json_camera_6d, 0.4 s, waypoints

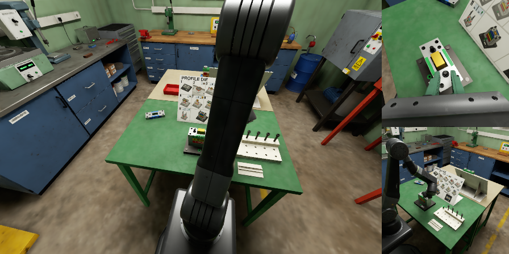R 99 26 760, -52 32 79, 55 -58 60, 23. Base. Camera 1538, 0 -71 -70
{"arm": {"position": [0.099, 0.026, 0.760], "rotation": [-0.653, -0.748, -0.120, 0.554, -0.580, 0.597], "gripper": 0.023}, "base": [0.000, 0.000, 0.000]}

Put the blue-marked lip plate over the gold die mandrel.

{"arm": {"position": [0.056, -0.024, 0.756], "rotation": [-0.739, -0.665, -0.109, 0.467, -0.622, 0.629], "gripper": 0.063}, "base": [0.000, 0.000, 0.000]}
